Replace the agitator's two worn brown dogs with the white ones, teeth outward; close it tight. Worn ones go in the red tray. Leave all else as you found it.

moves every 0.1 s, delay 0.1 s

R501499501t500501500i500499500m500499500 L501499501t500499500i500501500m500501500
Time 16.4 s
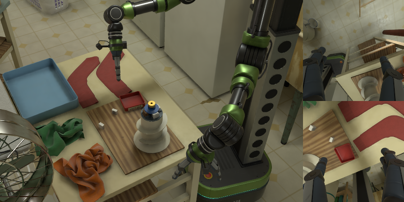C544 R460778598499600499489501599126t500425646i512574647m488574647e536714654 L536779452498600496400498498126t500575645i512426647m488426647e588717534

R502496502499499503500t500505500i500495500m500495500 L497497507500502500500t500491500i500509500m500509500
R503491503499496507500 L491493516500506500500t500488500i500512500m500512500
R506483506497491516500t500504500i500496500m500496500 L485489526500509500500t500489500i500511500m500511500
R509473509495486526500t500501500i500501500m500501500 L481486534500512500500t500489500i500511500m500511500
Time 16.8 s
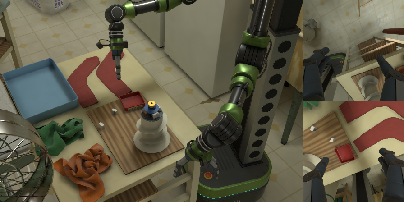C544 R460777598495600498487501599122t500430646i512569647m488569647e538715654 L535778454498600497400498502112t500565646i512436647m488436647e588718535

R512464512492482533500t500512503i500491502m500491502 L476484542500515500500t500489500i500511500m500511500
R514458514489479538500t500502500i500498500m500498500 L471481551500519500500t500489500i500511500m500511500
R514455515486478540500t500512502i500490502m500490502 L466478557500521500500t500489500i500511500m500511500
R514454515483477540500t500496499i500503499m500503499 L463477561501523500500t500489500i500511500m500511500
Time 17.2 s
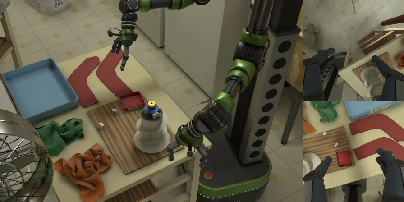C544 R463765601458589483465501594110t500437647i512563648m488563648e558722664 L525772470498600497402498521083t500551646i512451647m488451647e587720543

R512455515481478539500t500510501i500493501m500493501 L461476563501523500500t500489500i500511500m500511500
R511457515479478537500t500494498i500504498m500504498 L461476563501524500500t500489500i500511500m500511500
R509463513481481532500 L462476563501524499500t500489498i500508499m500508499
R507470510484486524500 L462476563501524499500t500497500i500503500m500503500
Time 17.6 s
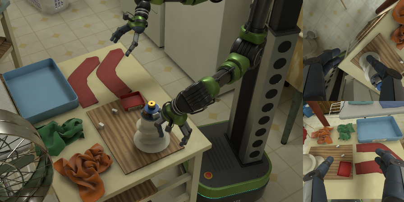C544 R466752605437565458445501583107t500438647i512562648m488562648e571723671 L514766487497600497410499543060t500539646i512462647m488462647e586720547

R505480507489491516500 L462476563501523500500t500490498i500508499m500508499
L462476562501523500500t500501500i500501500m500501500
L462476562501524500500t500502500
L462476562501524500500
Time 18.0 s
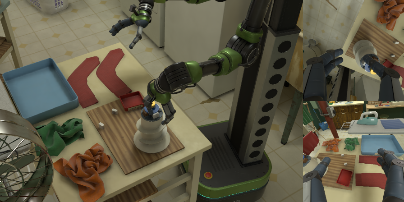C544 R467746606432548444437500577115t500433646i512566646m488566646e578723672 L502759506498600498423499564049t500533645i512467646m488467646e583720549

L462476563501524500500i500498500m500498500
L462476563501523500500
L462476563500523500500
L463476563500523499500
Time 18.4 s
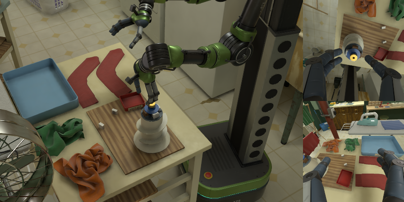C544 R467746606432547444436500577115t500433646i512566646m488566646e578723672 L488750528498600499445499584054t500536645i512465646m488465646e574718551

L463476563500524499500
L462476563501524499500
L462476563501524500500
L462476563501524500500
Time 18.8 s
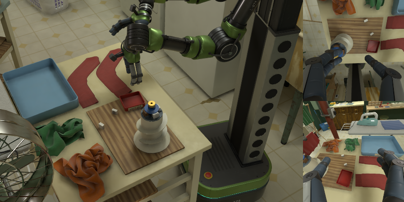C544 R467746606432547444437500577115t500433646i512566646m488566646e578723672 L478744545499600499465500594054t500536645i512465646m488465646e565716553

L462476563501523500500
L463476563500523500500
L463475563500523500500
L463475562500524500500
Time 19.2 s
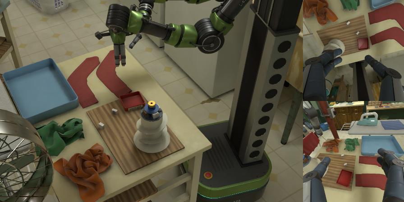C544 R467746606432547444437500577115t500433646i512566646m488566646e578723672 L466737565499600500490500600054t500536645i512465646m488465646e551709557

L465477558500522500500
L470480551500519500500
L475483543500516500500
L479485536500514500500
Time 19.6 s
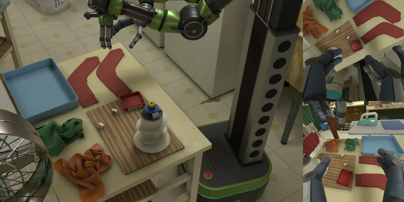C544 R467746607432547444437500577115t500433646i512566646m488566646e578723672 L454730583500600499514501599054t500536645i512465646m488465646e537699564

L485488527501510500500
L492492516501506500500
hold
hold
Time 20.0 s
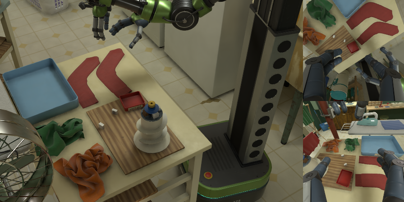C544 R467746607432547444436500577115t500433646i512566646m488566646e578723672 L450727592500600500524500597054t500536645i512465646m488465646e530691569

hold
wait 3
R502499499 L502499499
hold
hold
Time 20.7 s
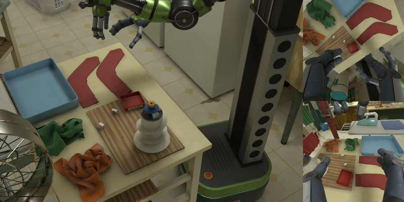C544 R467745606432547444436500577115t500433646i512566646m488566646e578723672 L449727592500600500525500597054t500536645i512465646m488465646e529691569

hold
hold
B500499504
B498498513
B496496526
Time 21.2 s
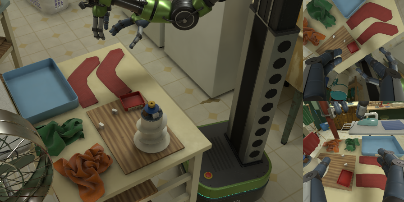C544 R468746605433547443435500576115t500433646i512566646m488566646e578723672 L450727590500600500523500597054t500536645i512465646m488465646e530691568

B495494539
B494491550
B492489560
B491488568
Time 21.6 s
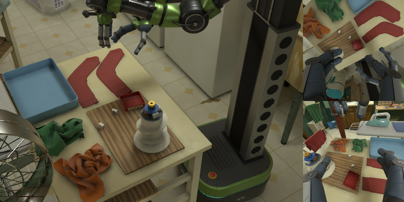C544 R472745592440547435427500568115t500433646i512566646m488566646e574723672 L456727575500600500512500599054t500536645i512465646m488465646e537691564

R501499501 B490488573
B490487576
B490487577
B491487575
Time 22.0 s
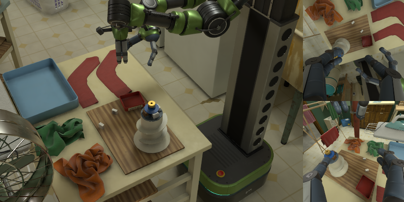C544 R487745567458547423412500548115t500433646i512566646m488566646e565723670 L476727547500600500487500599054t500536645i512465646m488465646e558691556

B491488570
B492489564
B493490556
B494492546
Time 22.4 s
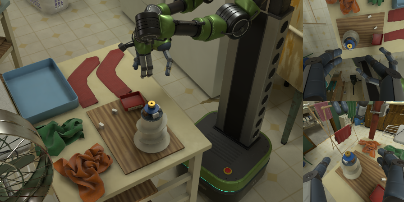C544 R500745553472547416405500532115t500433646i512566646m488566646e559723668 L492727531500600500470500595054t500536645i512465646m488465646e570691554

B496494533
B497497520
B499499508
hold
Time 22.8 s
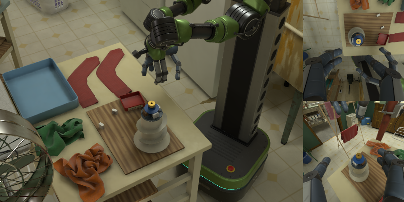C544 R507745546479547414403500523115t500433646i512566646m488566646e556723666 L502727524500600500461500592054t500536645i512465646m488465646e579691553

hold
hold
hold
hold
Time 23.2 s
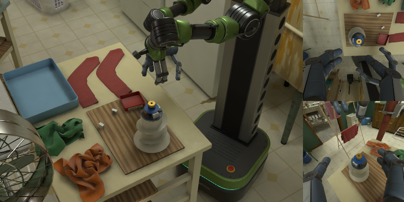C544 R507745546479547414403500523115t500433646i512566646m488566646e556723666 L502727523500600500461500592054t500536645i512465646m488465646e579691553

R501501501 L502501501
R501508500e499508498 L501507501e499507499
R501517500e499517498 L501516500e499516499
R501526500e499525499 L501526500e499524499
R501532500e499528499 L501533500e500528499
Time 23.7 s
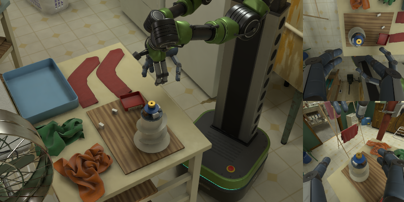C544 R507748546479547414403500523115t500433646i512566646m488566646e556724666 L502729524500600500461500592054t500536645i512465646m488465646e579693553

R501532501e499529499 L501532500e500528500
R501531501e499529499 L502531501e500528500
R501528501e499529499 L502527501e499527499
R501528501e499529499 L502528501e499527499
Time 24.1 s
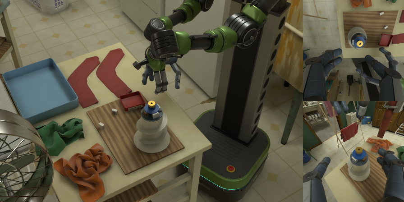C544 R507759546479547414403500523115t500433646i512566646m488566646e556736666 L502740523500600500461500592054t500536645i512465646m488465646e579704553

R501527501e499529499 L501527501e499527499
R501526500e499529499 L501526500e499527499
R501522500e499529499 L501521500e498526498
R501514500e499521499 L501514500e498518498
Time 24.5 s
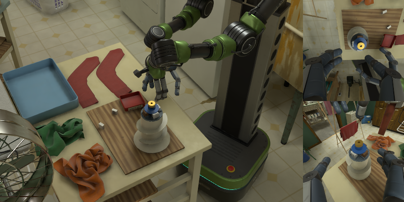C544 R507767546479547414403500523115t500433646i512566646m488566646e556742666 L502748524500600500461500592054t500536645i512465646m488465646e579711553

hold
hold
hold
hold
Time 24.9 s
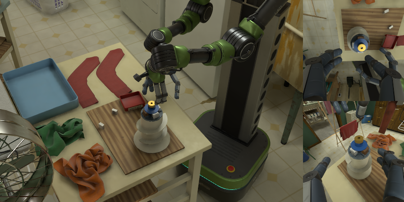C544 R507770546479547414403500523115t500433646i512566646m488566646e556748666 L502751523500600500461500592054t500536645i512465646m488465646e579716553

R497506502t500503500i500498500m500498500 L500504504500502500500
R493512502t500511502i500491502m500491502 L498509508500505500500
R489517503500501500500t500502500i500497500m500497500 L495518514500509500500
R488518503t500510501i500492501m500492501 L492525519500512500500
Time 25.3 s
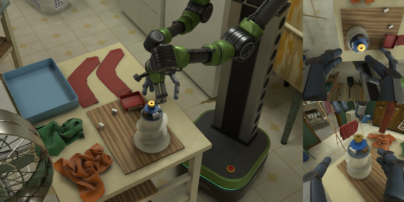C544 R506772546479547414403500523109t500437646i512563647m488563647e556748665 L502752524500600500463500593054t500536645i512465646m488465646e579716553

R491513503t500524500i500481501m500481501 L492525519500511500500
Rt500503500i500497500m500497500 L494520515500509500500
Rt500490498i500507499m500507499 L497512510500506501500
hold
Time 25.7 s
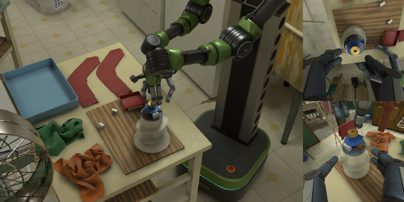C544 R503776547479547414403500524079t500454647i512550648m488550648e555748664 L499760529500600500474500597054t500536645i512465646m488465646e577716556

hold
Ri500502499m500502499
R501500501
hold
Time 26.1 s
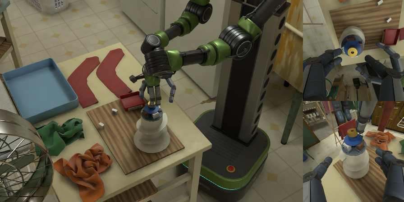C544 R503777547479547414403500524106t500438645i512561647m488561647e555748664 L498762531500600500477500597054t500536645i512465646m488465646e577716556

R501500500499500500500 L502500500
R500504496495500501500 L502504500500502500500
R498509490490500502500 L502508499500505499500t500496500i500504500m500504500
R496515483484500504500 L501512499500507499500t500488500i500512500m500512500
R494520477480500505500 L501515500500508500500
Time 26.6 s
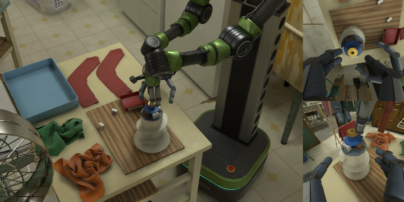C544 R502778545478541412403500524106t500438645i512561646m488561646e554748663 L499763530500600500480500598051t500535645i512466646m488466646e576715556

R492521471480500505500 L501515500500506500500t500488500i500512500m500512500
R491520468483500504500t500505500i500495500m500495500 L501513500499505500500t500489500i500512500m500512500
R492514470488500503500t500512500i500487500m500487500 L501508500t500498500i500502500m500502500
R494509475t500512500i500487500m500487500 Lt500490497i500508498m500508498
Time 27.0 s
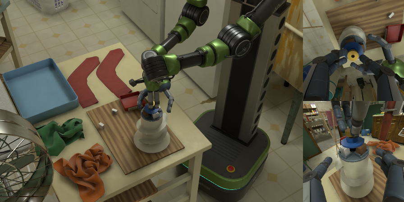C544 R500784537477523406403501524104t500439645i512560646m488560646e550748658 L498767530501600500486500599025t500521645i512479647m488479647e576714556

R497504484t500512500i500488500m500488500 Lt500483493i500513495m500512495
Rt500507500i500488500m500494500 Lt500489496i500508497m500508497
Rt500510500i500493500m500492500 Li500509497
Rt500522499i500485500m500484500 Lt500489495i500511496m500508497
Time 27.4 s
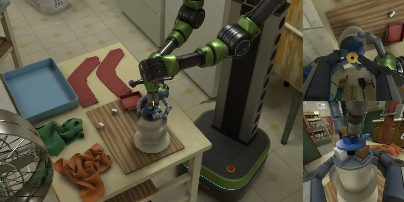C544 R498786531477517404403500524084t500448645i512549646m488549646e545747653 L498769530501600499487501599017t500517644i512481646m488483645e576714556

Rt500531496i500478499m500477499 Lt500487494i500514495m500511496
R501500499 Lt500484493i500516494m500513495
Rt500532496i500476498m500475498 Lt500483492i500518493m500515494
R501500500500500500500t500531496 Lt500480490i500520492m500516493
hold
Lt500481491m500516494
hold
L502499501501498500500
L502499501501490500500
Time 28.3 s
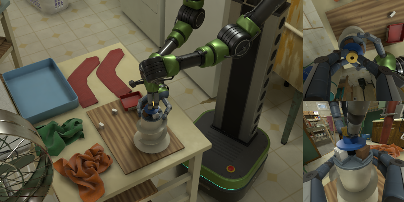C544 R498786531476517404403500524081t500450645i512548646m488549646e545747652 L498769530500600499487501599016t500516643i512482646m488484645e576714556

R501501500 L502499501501480500500
L502499501500467500500
R501502500 L502499501500457500500
L502499501500450500500
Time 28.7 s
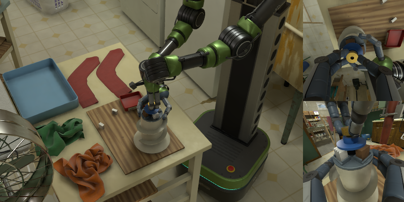C544 R498786531476517404403500524081t500450645i512548646m488549646e545747652 L498769530501600500471501596016t500516643i512482646m488484645e578717557

R501503500 L502498501500447501500
L502498501501446501500
L502499501501445501500
L502499502501445501500
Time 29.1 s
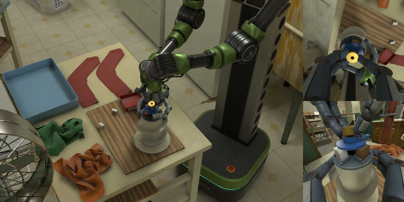C544 R498786531477517404403500524081t500450645i512548646m488548646e545747652 L498769530501600499426501567016t500516643i512482646m488485645e585725561

L502498502500446501500
L502498502500452501500
L502499502500460501500
L502499502500473501500
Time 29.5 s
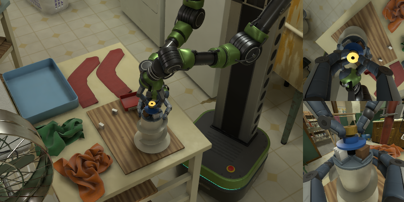C544 R498786531477517404403500524081t500450645i512548646m488548646e545747652 L498769530501600500401501510016t500517644i512483645m488486645e590731567

hold
hold
hold
hold
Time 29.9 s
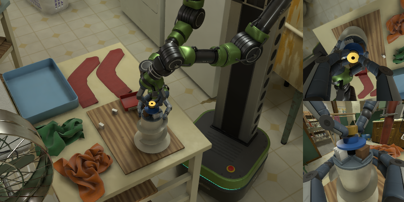C544 R498786531477517404403500524081t500450645i512548646m488548646e545747652 L498769530500600500400500493016t500518644i512483645m488486645e591732569

hold
L501499500500500500500
hold
hold
hold
L501500500
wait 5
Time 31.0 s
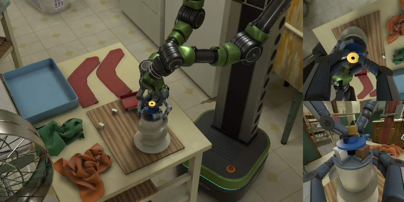C544 R498786531477517404403500524081t500450645i512548646m488548646e545747652 L498769529500600499400500492015t500517644i512483645m488486645e591732568

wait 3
L502499501t500488495i500510496m500507497
L502498503501503500500t500499500i500501500m500501500
L503499503501519500500t500501500i500499500m500499500
L502499503501538500500t500502500i500497500m500497500
L501499502500556500500
L500499501500568500500
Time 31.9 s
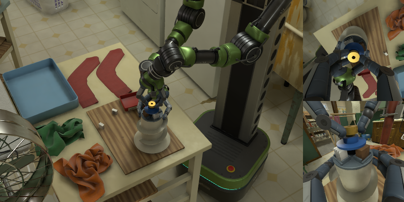C544 R498786531477517404403500524081t500450645i512548646m488548646e545747652 L498769530501600500400501508021t500521645i512482646m488485645e591731567

L499499499501573501500
R500503500 L498499499501575501500t500499501i500502501m500501502
L498498498502572501500t500498502i500498501
L498498499502562501500t500498501m500502501
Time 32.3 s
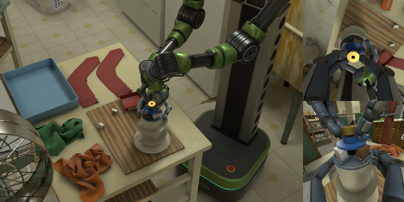C544 R498786531477517404403500524081t500450645i512548646m488548646e545747652 L499769530501600499433502574023t500521644i512480646m488482645e584724560

L498498500502527501500t500501500i500501500m500501500
L499498501501489500500t500496498i500505499m500504498
L500499500500455500500t500492497i500509498m500507497
L500499500500436500500t500494498i500505499m500506498
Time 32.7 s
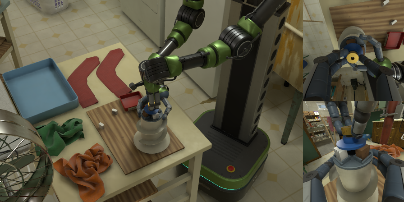C544 R498786531477517404403500524081t500450645i512548646m488548646e545747652 L498769529500600500468500595022t500520645i512480646m488482647e578716556

L501499501500428501500t500494498i500505499m500507498
L500498501500425501500t500493498
L500498501500428501500t500492497i500506498m500508497
L500498501500438502500t500493498i500505498m500506498
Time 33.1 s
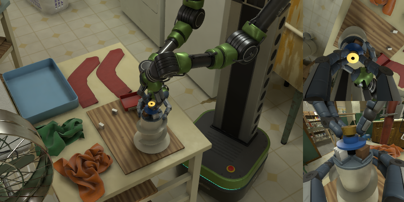C544 R498786531477517404403500524081t500450645i512548646m488548646e545747652 L498769529502600500414502551019t500519645i512482646m488483646e586726562

L500498501499473502500t500498499i500501499m500502499
L501499501499512501500t500501500i500499500m500499500
L501499501500545500500t500502500i500498500m500497500
L501499500500563500500t500504500i500497500m500496500
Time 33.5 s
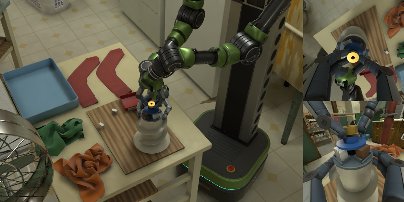C544 R498786531477517404403500524081t500450645i512548646m488549646e545747652 L498768529501600500401501511020t500520645i512481646m488483646e590730567

L500499500501572500500t500503500
L500499500501575501500t500497501i500504500m500504500
L500499500501572501500t500497501m500504500
L500498501502562501500t500496500m500504500
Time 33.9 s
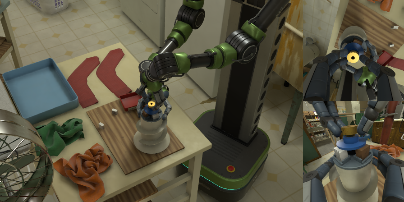C544 R498786531477517404403500524081t500450645i512548646m488549646e545747652 L498769529502600499433502574025t500522645i512479646m488481646e583723560

L500498502502527501500t500499500i500501500m500499500
L500498501501489501500t500495498i500503499m500503499
L500499501500455500500t500490496i500507497m500507497
L501499500500437500500t500488495i500510496m500511496
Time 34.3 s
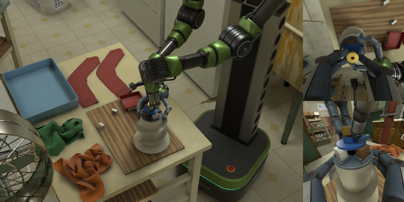C544 R498786531477517404403500524081t500450645i512548646m488549646e545747652 L498768529500600500463500593019t500519645i512482647m488482647e580719557

L501499501500428500500t500493498i500506498m500507498
L501498501500425501500t500492498i500506498m500507498
L501498501500427502500t500491497i500507498m500508498
L501498501500437502500t500492497i500506498m500506498
